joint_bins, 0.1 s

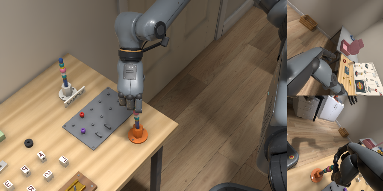R joints 95 58 -82 113 125 -52 -39, 468 23 153, 0 -1 -100, -22 98 -1, 0, tips 16 34 107, 25 56 108, 6 44 70, -13 40 61. L joints -33 27 98 137 -97 88 -85, 245 504 343, 95 -18 -26, -7 -92 39, 96, tips 17 13 122, 29 -106 123, 6 -107 125, -18 -107 121. Torso joints 531. Base. Camera 227 724 1099, 19 -60 -77, -95 -30 0

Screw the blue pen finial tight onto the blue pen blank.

146 133 107 142 106 148 174 0 128 128 128 128 128 128 128 128 127 128 128 127 128 130 129 127 129 129 129 255 128 128 128 128 128 128 128 128 128 128 128 128 126 128 128 128
